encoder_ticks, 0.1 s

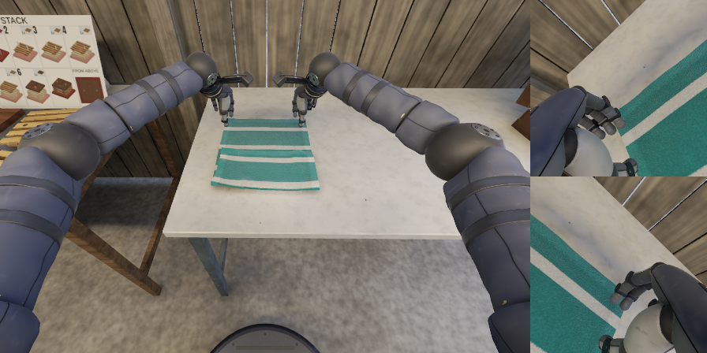R joints 84 19 -79 58 59 -64 37, 744 -112 72, 0 0 -100, 100 9 0, 39, tips 16 20 125, 24 73 125, 6 74 125, -10 40 66, -21 39 60. L joints 84 20 -80 58 60 -64 37, 745 120 73, 0 0 -100, -100 9 0, 38, tips 15 -20 124, 21 -73 125, 4 -73 125, -12 -74 122, -28 -76 109. Torso joints 557. Base. Head 0 49. Camera 128 0 486, 66 0 -75, 0 -100 0
3000,2261,1154,2709,2714,1315,2472,39,16,20,125,24,73,125,6,74,125,-10,40,66,-21,39,60,3005,2273,1143,2713,2726,1323,2469,38,15,-20,124,21,-73,125,4,-73,125,-12,-74,122,-28,-76,109,557,0,0,2048,2047,2602

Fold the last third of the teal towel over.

2999,2259,1154,2705,2714,1316,2471,39,15,19,125,23,74,125,6,74,125,-10,40,66,-21,39,59,3004,2272,1143,2709,2726,1325,2467,38,15,-19,124,21,-73,125,4,-74,125,-12,-74,122,-28,-76,109,557,2,0,2050,2047,2602
